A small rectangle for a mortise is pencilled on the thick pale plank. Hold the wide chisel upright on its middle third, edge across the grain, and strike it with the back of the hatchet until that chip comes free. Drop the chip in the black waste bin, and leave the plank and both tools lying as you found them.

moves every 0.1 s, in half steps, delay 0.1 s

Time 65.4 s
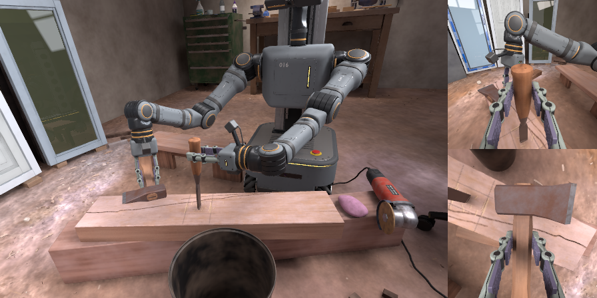C525 R432603415502597474410491457032e471575495 L475578410412512547547501588033e575558446

R511436480467464510500
R513436481468466512500
R513436481466466513500
R514436483466468513500
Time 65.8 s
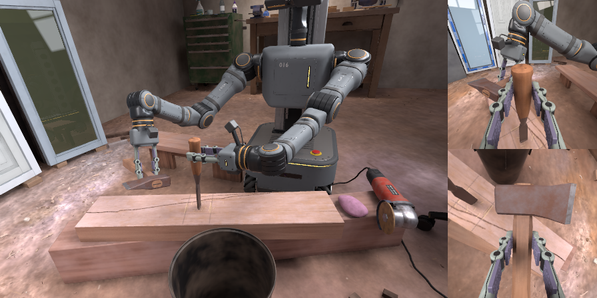C525 R434594411504591458421476443032e468576500 L475578410412512547547501588033e575558446

R514436483465468515500
R514434483464470513500
R514434483462470514500
R517432483462472514500
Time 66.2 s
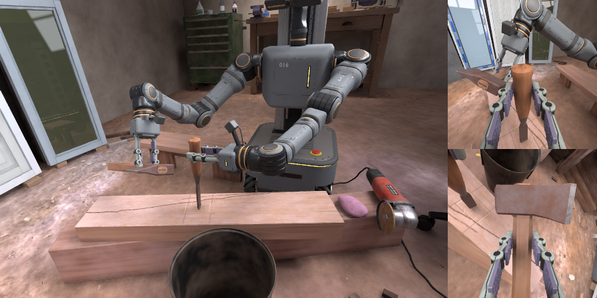C525 R436585408506581441435459436032e465577505 L475578410412512547547501588033e575558446

R518432484462474514500
R519430486462474514500
R518430487459474514500
R519428489459474514500
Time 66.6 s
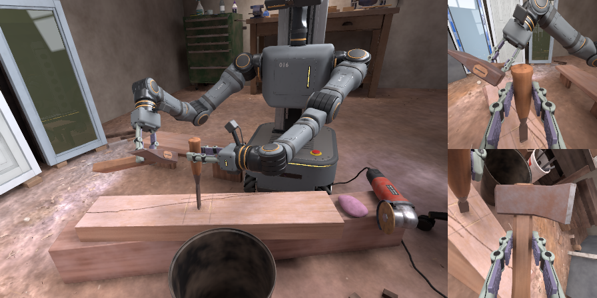C525 R439575405511568427449441438032e462577511 L475578410412512547547501588033e575558446

R521426490459476514500
R523426493459476514500
R524424495459478517500
R529426496459478517500
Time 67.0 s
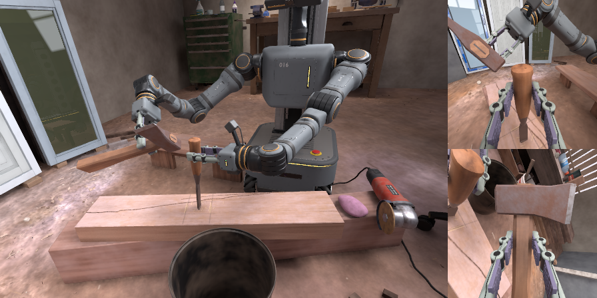C525 R442564404517551416464424447032e459576517 L475578410412512547547501588033e575558446

R528426499459478517500
R533426501459478517500
R532428504459478517500
R536426505460480519500
